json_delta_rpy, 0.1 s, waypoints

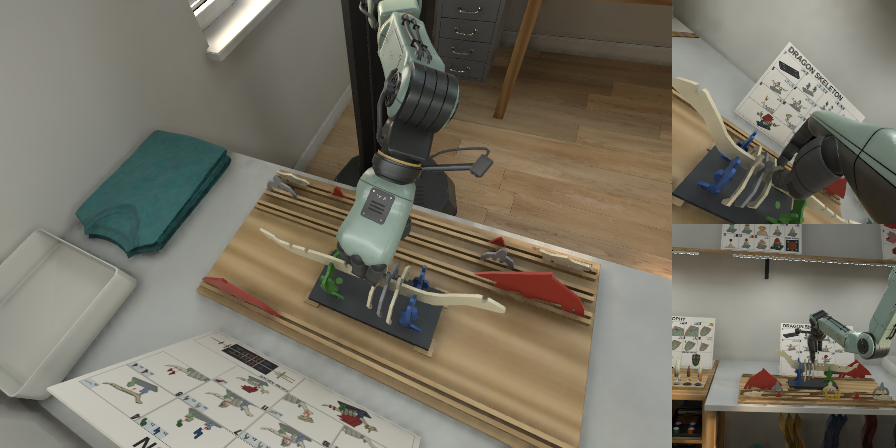R 709 -2 154, 4 -11 -99, 90 -42 8, 0, tips 20 42 148, 22 69 150, 8 54 76, -13 51 67. Base. Camera 936 26 656, -52 -17 -84, -10 99 -14

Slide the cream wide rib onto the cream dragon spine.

{"arm": {"position": {"x": 0.1, "y": 0.0, "z": -4.1}, "rotation": {"roll": 0.3, "pitch": 0.3, "yaw": -0.2}, "thumb": {"thumb_x": 1.5, "thumb_y": 8.8, "thumb_z": -2.6}, "index": {"index_x": 1.2, "index_y": -8.7, "index_z": -2.8}, "middle": {"middle_x": 0.0, "middle_y": -0.9, "middle_z": 0.6}, "ring": {"ring_x": 0.0, "ring_y": 0.0, "ring_z": -0.1}}, "base": {"forward": 0.9, "left": 0.0, "turn_left": 0.0}}
